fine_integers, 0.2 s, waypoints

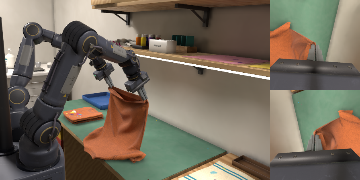R 562 -160 294, 50 0 -87, -87 0 -50, 2. L 561 154 293, 50 0 -86, 86 0 50, 2. Base. Camera -155 -1041 615, 58 78 -24, 81 -59 4
56174,-15963,29444,-19303,19274,-5175,219,56124,15445,29306,19260,19201,5157,215,0,0,0

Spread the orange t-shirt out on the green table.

56272,-15966,29239,-19287,19260,-5198,0,56287,15439,29141,19250,19189,5170,0,4,-20,-1
